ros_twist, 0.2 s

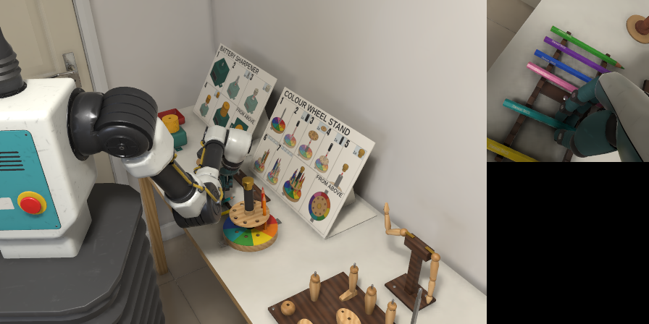R 457 -276 819, -38 4 -93, 82 48 -31, 7, tips 15 36 125, 24 57 126, 6 58 125, -10 40 64, -21 39 58. Base. Camera -733 -423 1746, 83 5 -55, 2 -100 -5

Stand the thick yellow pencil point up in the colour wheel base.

twist: {linear: {x: 0.000, y: 0.000, z: 0.000}, angular: {x: 0.00, y: 0.00, z: 0.00}}
gripper: {position: 0.013}
thumb: {thumb_x: -0.003, thumb_y: -0.022, thumb_z: 0.002}
index: {index_x: 0.001, index_y: 0.027, index_z: 0.002}
middle: {middle_x: 0.001, middle_y: 0.030, middle_z: 0.003}
ring: {ring_x: 0.000, ring_y: 0.000, ring_z: 0.000}
little: {little_x: 0.000, little_y: 0.000, little_z: 0.000}
cmd_vel: {linear: {x: 0.000, y: 0.000}, angular: {z: 0.00}}
